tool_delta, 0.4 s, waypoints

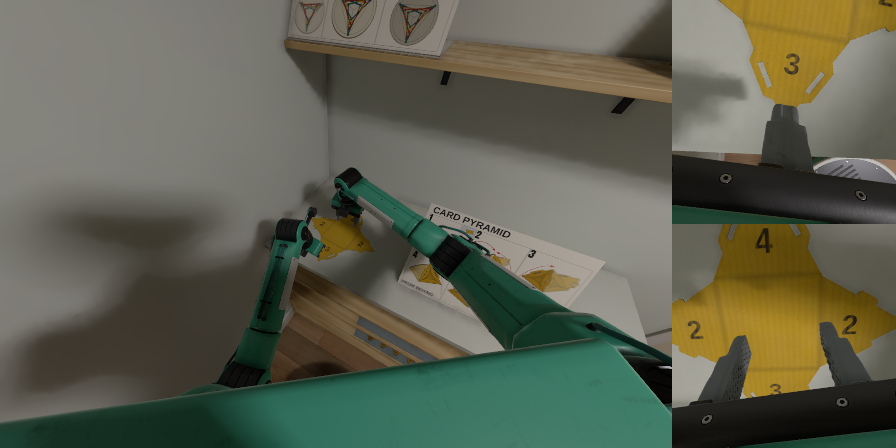R 45 652 585, 3 99 11, 89 3 -45, 60. L -71 669 461, 25 91 34, 82 -1 -57, 0. Base. Head -7 49. Camera 736, 0 75 66, 100 0 0

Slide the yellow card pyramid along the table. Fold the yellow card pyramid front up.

R511482541496493514500 L501504527500495499500 B500500501 E501500
